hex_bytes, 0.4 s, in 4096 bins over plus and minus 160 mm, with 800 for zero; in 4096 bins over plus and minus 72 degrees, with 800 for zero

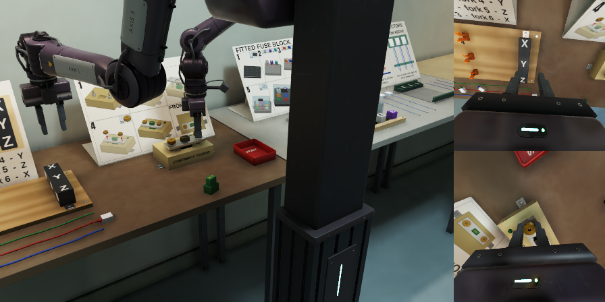R -98 519 1199, 0 100 0, 13 0 -99, 24. L -457 412 994, 0 100 0, 84 0 55, 36. Base. Camera 602, -1 44 90, 100 1 0

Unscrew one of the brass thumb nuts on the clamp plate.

7FF8008007FF806727DDD800800800800800800AC3800800800
